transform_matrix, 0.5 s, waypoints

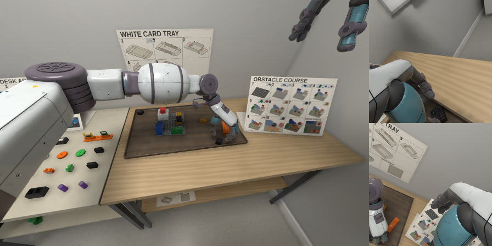R 601 -297 467, 0 0 -100, 100 0 0, 119, tips 21 -14 152, 30 130 154, 6 130 155. L 662 -162 66, 0 1 -100, 39 92 1, 43, tips 21 -26 154, 30 -90 155, 6 -89 154. Base. Head 2 41. Camera 245 2 505, 75 2 -66, 3 -100 0
right matrix: 0.000 1.000 -0.001 0.601 1.000 0.000 0.000 -0.297 0.000 -0.001 -1.000 0.467; gripper: 0.119; thumb: 0.021 -0.014 0.152; index: 0.030 0.130 0.154; middle: 0.006 0.130 0.155
left matrix: -0.919 0.395 0.001 0.662 0.395 0.919 0.006 -0.162 0.002 0.006 -1.000 0.066; gripper: 0.043; thumb: 0.021 -0.026 0.154; index: 0.030 -0.090 0.155; middle: 0.006 -0.089 0.154
base: 0.000 0.000 0.000
head: 0.032 0.720

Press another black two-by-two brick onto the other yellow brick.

right matrix: 0.000 1.000 0.000 0.601 1.000 0.000 0.000 -0.296 0.000 0.000 -1.000 0.468
left matrix: -0.918 0.396 0.003 0.662 0.396 0.918 0.004 -0.162 -0.001 0.004 -1.000 0.054; gripper: 0.042; middle: 0.006 -0.090 0.154
